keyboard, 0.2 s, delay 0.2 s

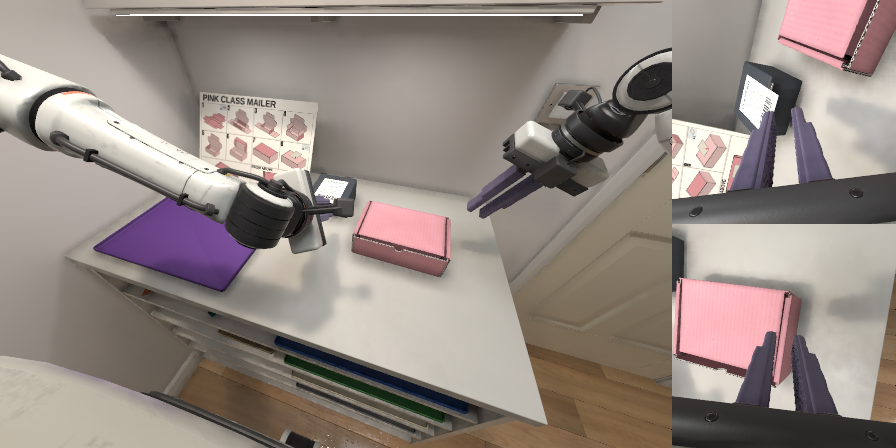R 299 294 365, -26 92 29, 88 35 -33, 18. L -24 319 393, 24 59 77, 23 74 -63, 18. Base. Head 17 43. Camera 451, 0 68 73, 100 0 0

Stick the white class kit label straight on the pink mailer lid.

L> a10 f1 w7 i4 e5 j6
